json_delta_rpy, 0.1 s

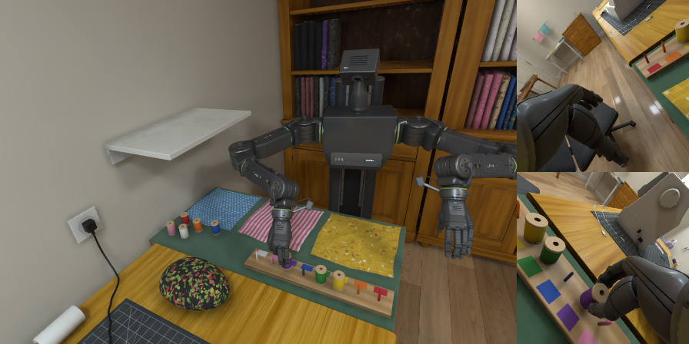R 607 -197 69, 0 0 -100, 100 4 0, 24, tips 13 17 105, 21 54 106, 6 53 106, -8 36 47, -18 35 43. L 522 224 124, 0 0 -100, -100 0 0, 81, tips 13 10 103, 18 -89 104, 3 -90 105, -11 -90 102, -24 -88 86. Base. Camera 1212 -49 673, -85 -29 -45, -28 96 -9

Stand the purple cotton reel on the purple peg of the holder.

{"right": {"position": {"x": -0.1, "y": 0.0, "z": -2.5}, "grip": 0.11}}
